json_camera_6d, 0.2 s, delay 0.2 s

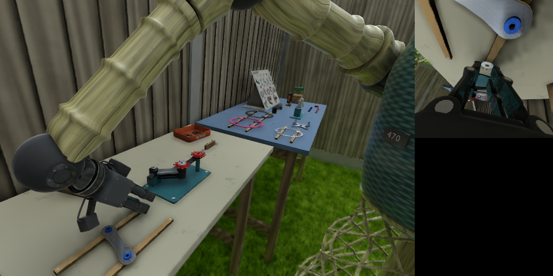R -159 146 503, 32 47 82, -85 -24 46, 24. Camera 369, 6 -92 -38
{"arm": {"position": [-0.159, 0.146, 0.503], "rotation": [-0.413, 0.848, -0.331, -0.854, -0.235, 0.464], "gripper": 0.024}}

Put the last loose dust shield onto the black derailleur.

{"arm": {"position": [-0.159, 0.135, 0.499], "rotation": [-0.414, 0.848, -0.332, -0.854, -0.236, 0.463], "gripper": 0.022}}
